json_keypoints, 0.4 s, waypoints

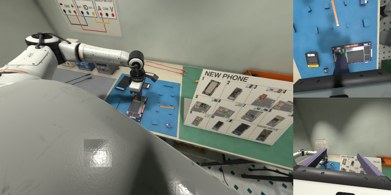R 315 -279 469, 69 72 -7, 67 -67 -31, 128. L 395 278 37, 0 -1 -100, -94 -35 1, 0. Base. Head 35 53. Camera 130 42 524, 49 34 -80, 58 -82 0
{"right": {"points": [232.0, -365.3, 477.6, 264.8, -229.0, 492.3, 364.3, -328.2, 446.0]}, "left": {"points": [396.0, 279.1, 156.8, 386.0, 274.8, 36.9, 404.7, 281.9, 36.8]}, "base": [0.0, 0.0, 0.000], "head": [0.613, 0.933]}

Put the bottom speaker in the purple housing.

{"right": {"points": [231.9, -365.4, 478.1, 264.6, -229.0, 492.9, 364.2, -328.2, 446.5]}, "left": {"points": [395.7, 279.3, 171.4, 385.9, 274.6, 51.4, 405.0, 281.9, 51.3]}, "base": [0.1, 0.1, 0.000], "head": [0.611, 0.932]}
